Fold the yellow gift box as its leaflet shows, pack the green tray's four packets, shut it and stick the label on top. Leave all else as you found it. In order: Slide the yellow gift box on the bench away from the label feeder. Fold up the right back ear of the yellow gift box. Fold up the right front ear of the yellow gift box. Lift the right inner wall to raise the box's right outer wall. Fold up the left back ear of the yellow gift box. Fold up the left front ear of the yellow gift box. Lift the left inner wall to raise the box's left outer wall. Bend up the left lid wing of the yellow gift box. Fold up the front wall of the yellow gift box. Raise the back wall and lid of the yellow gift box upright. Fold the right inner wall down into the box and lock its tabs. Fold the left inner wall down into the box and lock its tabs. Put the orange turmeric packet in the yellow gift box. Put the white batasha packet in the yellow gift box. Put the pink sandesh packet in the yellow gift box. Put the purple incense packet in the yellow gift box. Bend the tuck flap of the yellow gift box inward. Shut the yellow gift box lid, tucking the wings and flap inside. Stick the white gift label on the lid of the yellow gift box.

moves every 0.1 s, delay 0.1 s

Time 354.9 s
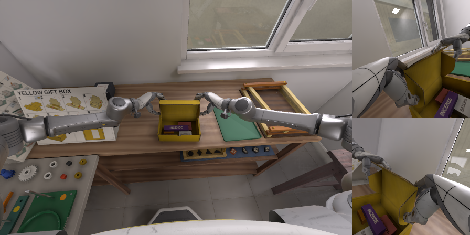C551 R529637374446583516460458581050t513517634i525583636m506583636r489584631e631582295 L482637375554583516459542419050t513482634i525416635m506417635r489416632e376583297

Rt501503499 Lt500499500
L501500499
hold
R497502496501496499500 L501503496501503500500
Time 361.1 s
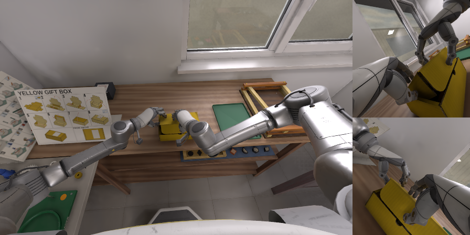C551 R503648355486593534464463586054t513516634i525586635m506585636r489586631e603580322 L481652367549578539451561439029t515471633i525427635m506426635r489430632e384618272

R500511495 Lt499505501
R500509497501499500500t500502500i500498500m500499499r500503500 Li500499500m500499500
R499507500494499497500t500498500i500498500m501500499r500504500e496493506 Lt499505501
R498506501486499494500i500496500m501498499r500503500e492480513 Lt499506501
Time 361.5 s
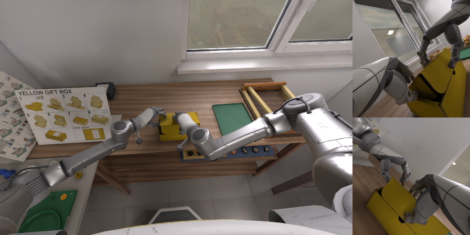C551 R503650355483590540465457583056t513518634i525591635m506590635r489586631e603585320 L481652367549578539450561439029t515471633i525427635m506425635r489430632e384618272

R497505500482499492500t499494500i500499500m501501500r500504500 Lt499503501i500497500m500499500r500494500
R497505498481499491500i500496501m501498501r500502500 Lt499508501i500494500m500496500r500490500
R498508496482499492500t499493500i500498501m501500501r500504500 Lt498513501i500491500m500492500r500489500
R499511493485499493500t499497500i501495501m501498502r500502500 Lt498509501i500499500m500499500r500498500
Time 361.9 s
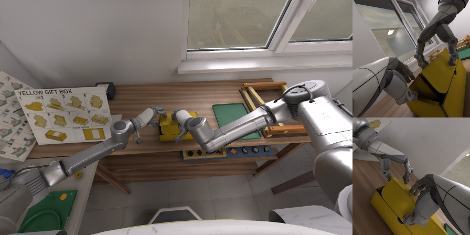C551 R503649355491597521462477590066t512513634i524595635m506594634r489591631e600575325 L481652367549578539450561439031t515471633i525424635m506423635r489425632e383618272

R500516490488499495500t499495500i501497501m501500502r500505500 L501496500t498513501i500499500m500499500r500498500
R500521488491499496500t499493500i501499501m502503502r500507500 L500491500t497518501i500497500m500497500r500496500
R501527487492499496500t499493500i502499502m502503503r500507500e491505503 L500485500t497519500i500493500m500493500r500493500
R500531488 L500482500t498514499
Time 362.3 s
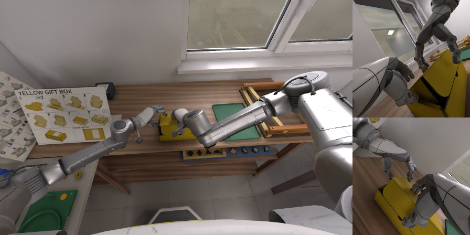C551 R503648354495599512462487592079t511506634i523602635m505601634r489597631e598571328 L481650368549578539450561439046t513481634i525419635m506419635r489419632e382616274

R500530491491498496500i503491502m503493503 L499486501t500501500
R500528492i503486503m503488503 Lt501493500
Ri504483503m503483503 Lt501492500
Ri504480504m502480503 Lt501495500
